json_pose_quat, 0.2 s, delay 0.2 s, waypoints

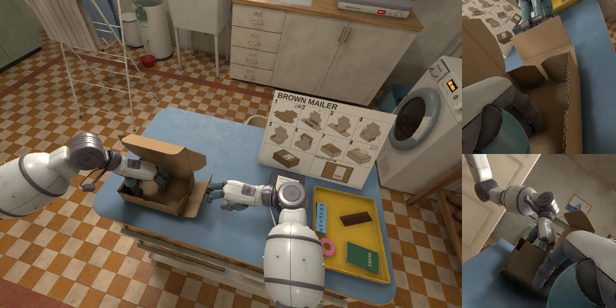R 743 -196 55, -1 55 -83, 2 83 55, 36, tips 22 30 153, 30 86 155, 6 86 155. L 732 64 23, 0 0 -100, -51 86 0, 50, tips 21 -23 153, 30 -93 154, 6 -93 154. Base. Camera 443 -298 730, 60 14 -79, 28 -96 5
{"right": {"position": [0.743, -0.196, 0.055], "rotation": [0.008, -0.007, -0.957, -0.289], "gripper": 0.036, "thumb": [0.022, 0.030, 0.153], "index": [0.030, 0.086, 0.155], "middle": [0.006, 0.086, 0.155]}, "left": {"position": [0.732, 0.064, 0.023], "rotation": [0.002, 0.262, -0.965, 0.000], "gripper": 0.050, "thumb": [0.021, -0.023, 0.153], "index": [0.030, -0.093, 0.154], "middle": [0.006, -0.093, 0.154]}, "base": [0.000, 0.000, 0.000]}

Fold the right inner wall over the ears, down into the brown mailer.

{"right": {"position": [0.745, -0.160, 0.074], "rotation": [0.008, -0.007, -0.938, -0.346], "gripper": 0.037, "thumb": [0.022, 0.029, 0.153], "middle": [0.005, 0.086, 0.155]}, "left": {"position": [0.732, 0.064, 0.011], "rotation": [0.000, 0.258, -0.966, 0.000], "gripper": 0.048, "thumb": [0.017, -0.026, 0.153], "index": [0.030, -0.096, 0.155]}}
